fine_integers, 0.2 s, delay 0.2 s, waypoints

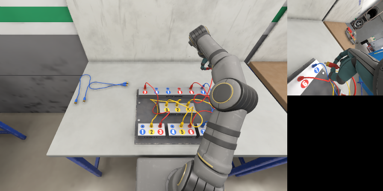R 562 -176 210, -6 -1 -100, 8 -100 1, 3, tips 14 27 90, 17 48 92, 5 38 53. Base. Head 0 50. Camera 17 158 652, 64 0 -77, 0 -100 0
56185,-17580,20962,31297,1280,-1008,346,1422,2650,9020,1656,4755,9226,545,3758,5293,0,0,0,8,8731

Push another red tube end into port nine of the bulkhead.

56777,-13981,20591,30086,4842,-4743,0,1523,3207,8806,1704,4150,8913,541,3762,5374,4,-14,0,-1,8726
